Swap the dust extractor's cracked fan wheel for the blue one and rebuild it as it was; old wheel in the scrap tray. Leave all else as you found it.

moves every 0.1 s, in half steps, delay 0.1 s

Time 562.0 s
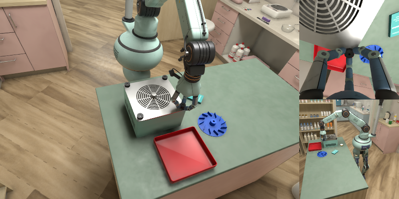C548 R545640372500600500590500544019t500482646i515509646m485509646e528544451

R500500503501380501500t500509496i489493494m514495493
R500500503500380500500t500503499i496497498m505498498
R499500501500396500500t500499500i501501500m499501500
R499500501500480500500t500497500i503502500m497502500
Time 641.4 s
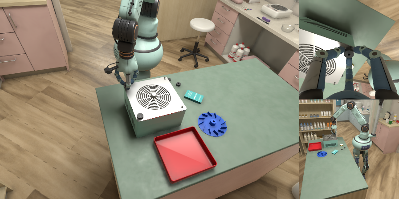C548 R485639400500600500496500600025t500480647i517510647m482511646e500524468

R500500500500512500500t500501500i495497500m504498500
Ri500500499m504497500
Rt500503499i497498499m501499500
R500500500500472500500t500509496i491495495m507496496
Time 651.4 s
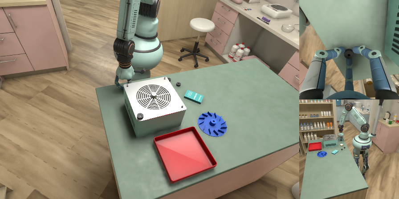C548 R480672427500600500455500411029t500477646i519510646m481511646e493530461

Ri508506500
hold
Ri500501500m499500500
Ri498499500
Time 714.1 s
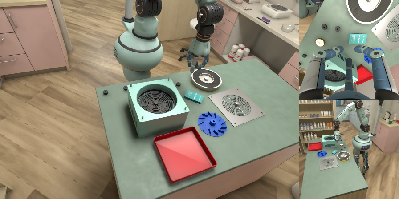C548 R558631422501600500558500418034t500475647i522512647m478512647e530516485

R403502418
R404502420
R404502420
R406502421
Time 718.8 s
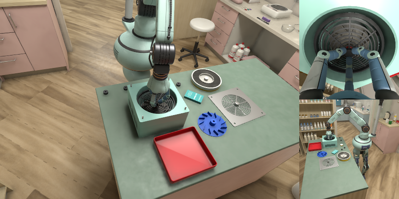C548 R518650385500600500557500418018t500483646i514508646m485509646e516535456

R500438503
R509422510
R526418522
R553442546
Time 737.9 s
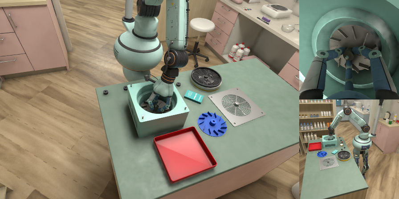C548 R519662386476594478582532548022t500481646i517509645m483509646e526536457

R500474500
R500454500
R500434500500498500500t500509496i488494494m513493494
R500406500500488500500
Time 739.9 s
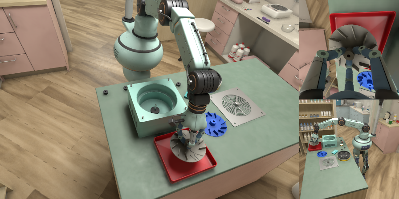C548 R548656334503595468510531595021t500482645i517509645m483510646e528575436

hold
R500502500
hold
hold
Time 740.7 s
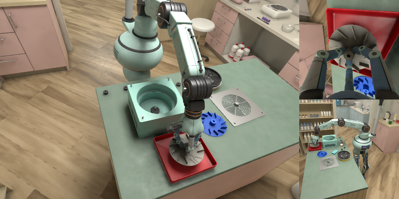C548 R548661334504595468508531595021t500482645i517509645m483510646e528578435

R500546500
R500534500t500513494m520490489
R500522500t500510496i485492492m515492493
Rt500503499i495497498m505497498
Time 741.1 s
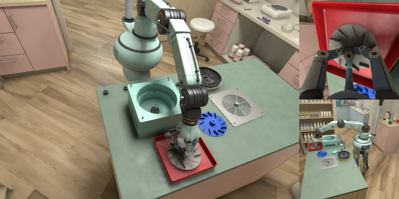C548 R548669334504595468508531595022t500482645i517509645m484510646e528582435

Rt500499500i501501500m499500500
Rt500497499i503502500m497502500
Rt500496499i504503500m496502500
Rt500494500i505504501m495503500
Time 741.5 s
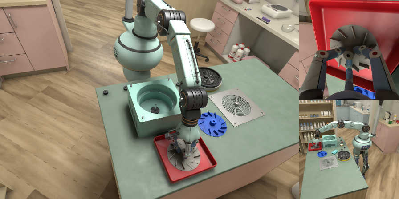C548 R548670334504595468508531595027t500479646i519510645m481511646e528582435

Ri506504501
Ri506505501m497501500
R500502500i506505501
Ri505504502
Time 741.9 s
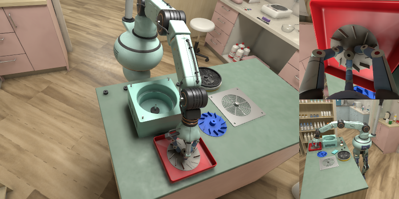C548 R548670334504595468508532595036t500474646i523512645m477514646e528582435

Ri505504502
hold
Ri504504502
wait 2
R500494500i503504502
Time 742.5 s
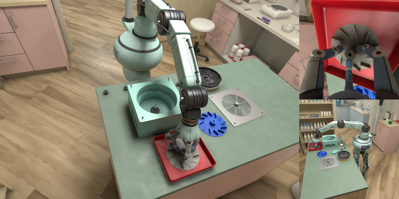C548 R548669334504595468508531595038t500474646i524514646m477513646e528582435

R500480500
R500458500i501501501
R503436503501506499500i497498499
R508412509505536490500i497497499
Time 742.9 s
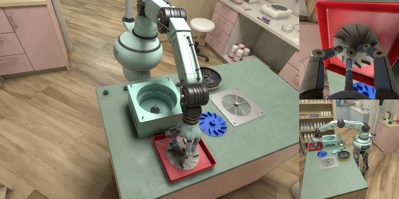C548 R548661334504595469509531595040t500474646i527516648m477513646e528577436

R516396515509566481500i497497499
R531394528515582478500
R544402541518586478500
R557422556521588481500
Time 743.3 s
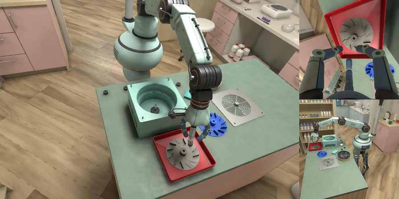C548 R554639340503597475563517576038t500474646i524514647m477513646e531568439

R569444569523588484500
R579470577526588490500
R583494581526588493500
R586514581523590498500
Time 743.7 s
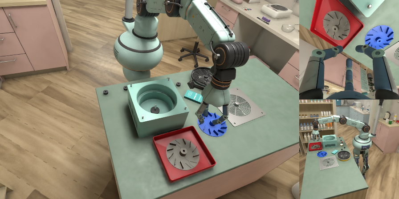C548 R568631354501599489595502531038t500474646i524514647m477513646e539565443

R580532578520588501500
R571556571511590498500
R556578557503588497500
R538594541500590497500
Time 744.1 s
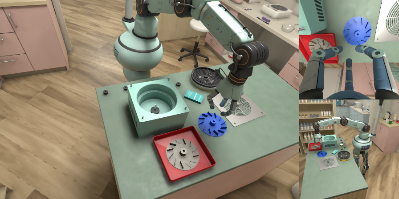C548 R584640370499600500594501465038t500474646i524514647m477513646e548564448

R523602522499586499500
R511588509499566499500
R503562503499540499500
R500532500500518500500
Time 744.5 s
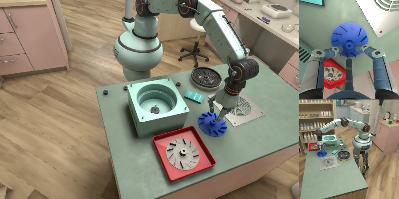C548 R589660375500600500562500421038t500474646i524514647m477513646e551568448

R500510500500506500500
hold
hold
R500500500
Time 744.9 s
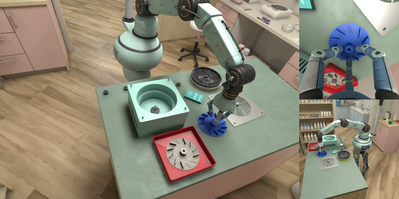C548 R589662375500600500557500418038t500474646i524514647m477513646e551569447

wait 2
R500516497
R499532496
R499536496
R500530497
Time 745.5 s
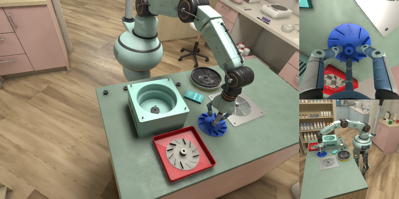C548 R589667374500600500558500418038t500474646i524514647m477513646e551573446

R500518500
hold
hold
Rt500504500i495497500m504498500
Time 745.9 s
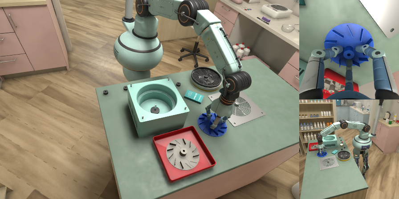C548 R589670374500600500558500418038t500473646i524514647m477513646e551574446

hold
hold
Rt500504500i495497500m504498500
Rt500504501i495497500m504498501
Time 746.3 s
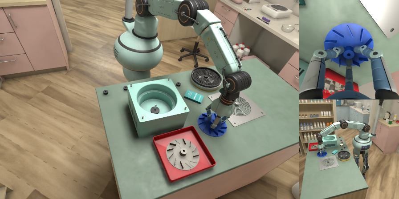C548 R589670374500600500558500418028t500478646i519511647m480511646e551574446

hold
Rt500499500i500500499m504497500
Rt500502499i498498499m502499499
Rt500508496i490494495m509495495
Rt500514495i483491492m514492492
Rt500513494m515492492
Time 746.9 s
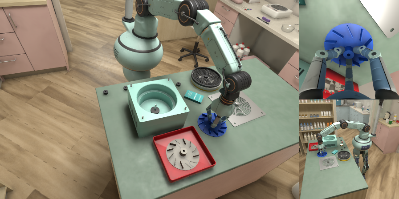C548 R589670374500600500558500418022t500480646i517509647m484509647e551574446

Rt500512495i485491492
Rm514491492
hold
Ri485491492
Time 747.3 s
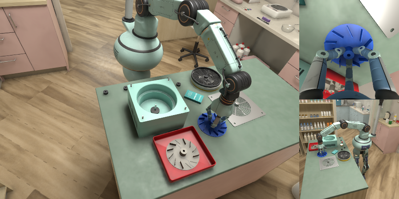C548 R589670374500600500558500418021t500481646i516509647m484509646e551574446

R500498500
R500486500
R499470501
R496442501
R491416502t500512495i484490492m515491492
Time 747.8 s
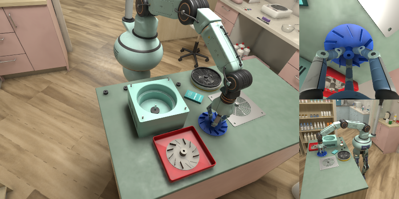C548 R588663374500600500558500418021t500481646i516509646m484510646e551570447

R479394503t500514494i482490490m518489490
R462388506t500515493i481493490m521488488
R439394510i480495489m522486486
R420406514i480496490m521485487
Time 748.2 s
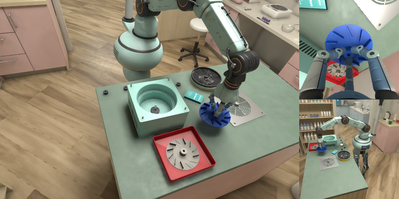C548 R582643375500600499558500418020t500483646i515504646m483511647e545553452

R402430517i480497490
R389454518
R379474519
R375490520i480498490m521484486
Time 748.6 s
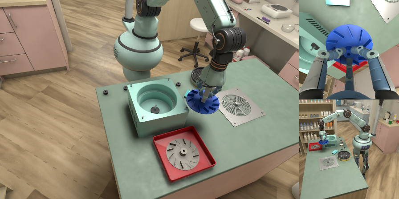C548 R561629379500600499558499418019t500483646i514505645m482511647e532537458

R372498520
R375502520
R375506520
R382518519
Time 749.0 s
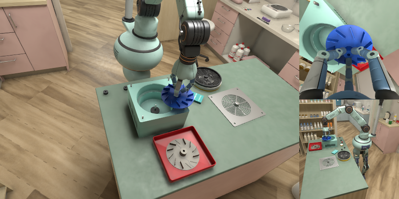C548 R533629383500600500558499418019t500483646i513507645m480510647e520529462

R423554511i482497491m524486485
R466588504
R492586500501500501500
R500566500
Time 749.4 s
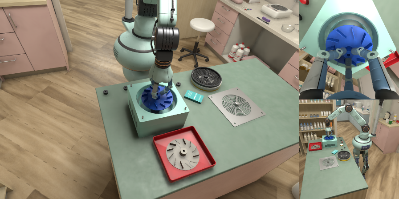C548 R519642385500600500558500418019t500484645i512508645m480510647e516533458

R501534501
Rt499512494i483497492m526486485
hold
hold
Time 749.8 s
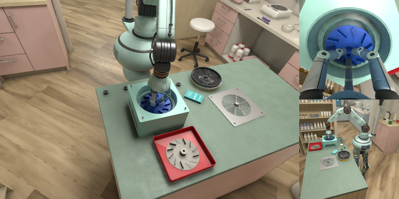C548 R519648385500600500558500418020t500484645i512508645m480510647e516535456

R500500500
hold
hold
R503510503t499511494m527486484
R504520504t499511494i483498492
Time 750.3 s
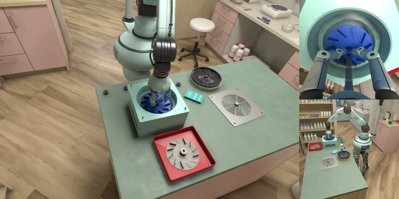C548 R519649386500600500558500418020t500484645i512508645m480510647e516535456

Rt499511495
R501504501t499511495m527486484
Rt499510495
Rt499510495
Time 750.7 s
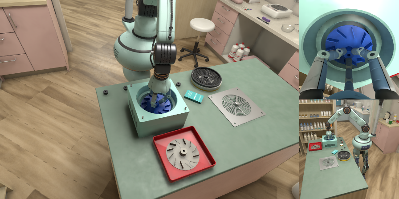C548 R519651386500600500558500418020t500484645i512508645m480511647e516535455

R500500500t499510495m527486483
R500510500t498510495i484498493
R500520500t498510495
R501528499t498510495
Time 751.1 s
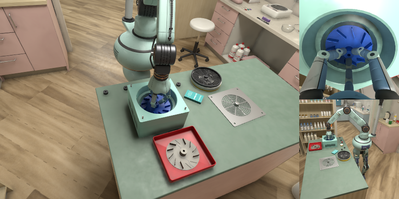C548 R519653386500600500558500418020t500484645i513508646m480511647e516536455

R501530499t498510496
R500526500t498510495m527487483
R500522500t498510495
Rt498510495
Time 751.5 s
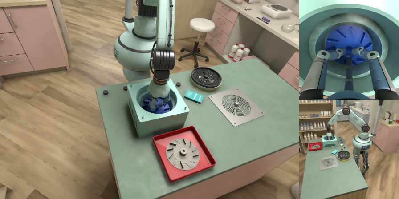C548 R519659386500600500558500418020t500484645i513508646m481511647e517539452

Rt498510495
R500504500t498510496
Rt498510496
Rt499508497i487499495m521489489
Rt500503499i495500499m507496497
Rt500499500i501501500m499500500
Rt500497500i503502500m498502500
Rt500495500i504503500m496502500
Rt500493500i508505500m496503500
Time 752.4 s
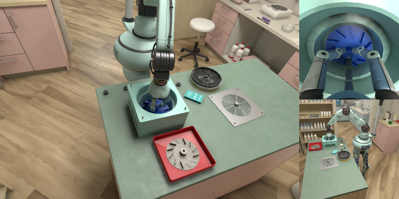C548 R519659386500600500558500418025t500481646i515509646m479512647e517539452

hold
R500498500i504502501m501500500
hold
R500488500
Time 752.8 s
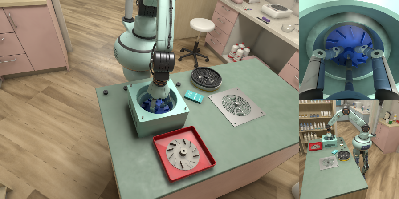C548 R519660386500600500558500418036t500475646i522513647m476514647e517539452

R500472500
R500448500
R500424500
R500398500
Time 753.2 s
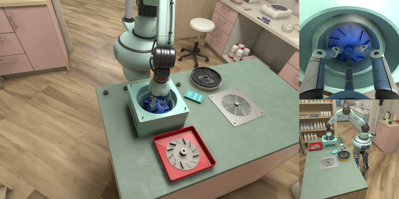C548 R519651386500600500558500418035t500475646i522512647m478513647e516534457

R495390507
R477420546
R457456589
R447484611
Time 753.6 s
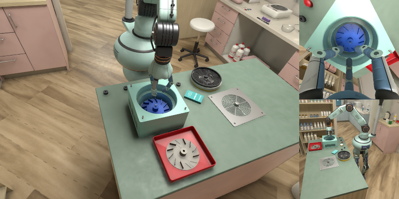C548 R516632393500600500558500418035t500475646i522512647m478513647e514522470

R446498615
R446512612
R446528612
R454556597
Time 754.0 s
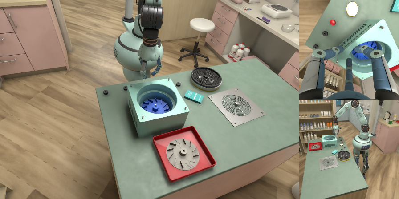C548 R504632417500600499558499418034t500475646i522512647m478513647e510513486

R460582580
R474604554
R486612532
R494596514
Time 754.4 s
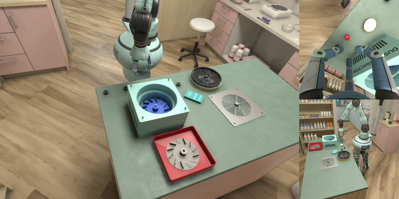C548 R497654433500600500558500418034t500475646i522512647m478513647e506517478

R496572504500500500500
R499538501
hold
hold
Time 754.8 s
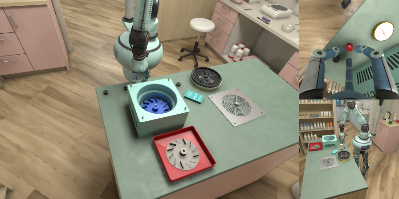C548 R496664434500600500558500418034t500475646i522512647m478513647e505522470

hold
hold
R500516500
R501530499
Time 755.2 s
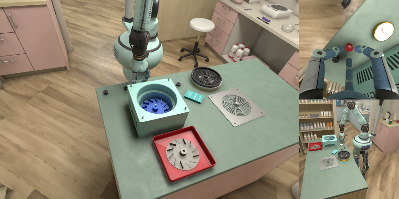C548 R496665434500600500558500418034t500475646i522512647m478513647e505523468

R501532499
R500528500
R500516500
hold
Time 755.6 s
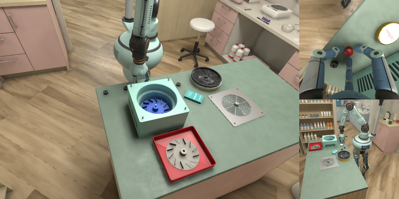C548 R496671434500600500558500418034t500475646i522512647m478513647e505527464

R500500500
Rt500504501i495497500m505497500
hold
Ri495497500
Rt500506500i494497500m505497500
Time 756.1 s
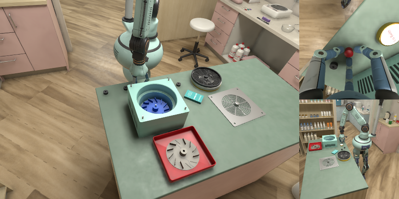C548 R496671434500600500558500418026t500478647i517510647m482511647e504527464

Rt500506500i495497500m505497500
Rt500506500i494497500m505497500
Rt500503498i495497497m505497497
Rt500508495i489493493m511494493
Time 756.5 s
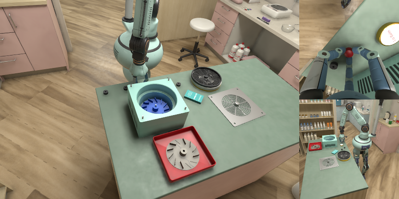C548 R496671434500600500558500418020t500481648i515509648m484509648e505527464

Rt500513493i483490489m516490490
Rt500514493m516491490
hold
hold
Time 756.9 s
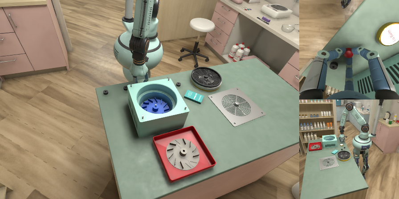C548 R496671434500600500558500418018t500482646i513508646m485509646e504527464

R500488500m515491492
R500470500
R501446501
R500422500
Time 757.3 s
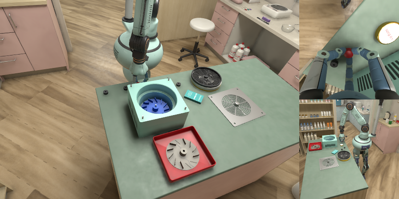C548 R496666434500600500558500418017t500482646i513508646m485509646e505522469

R503400494
R508386485
R517392465
R526404440
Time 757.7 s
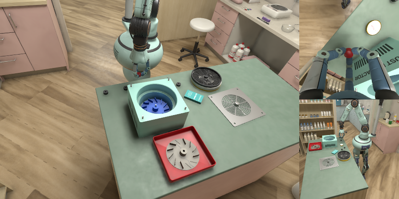C548 R498641430500600500558500418017t500482646i513508646m485509646e508513486

R537430417
R547454400
R551478390m515490491
R553494386
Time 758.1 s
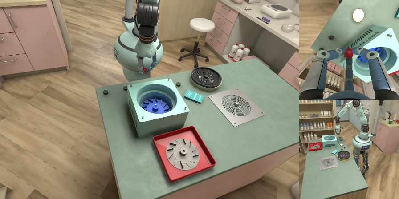C548 R506630413500600500558500418018t500482646i513508646m485509646e511516480

R553504386
R550516392
R537546419
R522574450
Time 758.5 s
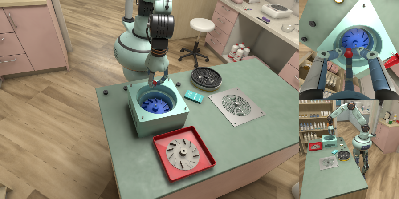C548 R517633390500600501558501418018t500482646i513508646m485509646e515528463

R509574478
R503560494
R500534500
hold
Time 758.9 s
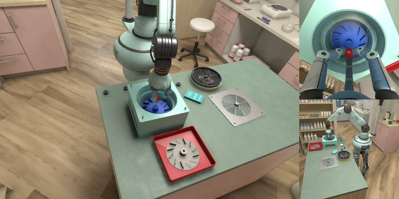C548 R519647385500600501558501418018t500482646i513508646m485509646e516534457

hold
hold
hold
R501518501
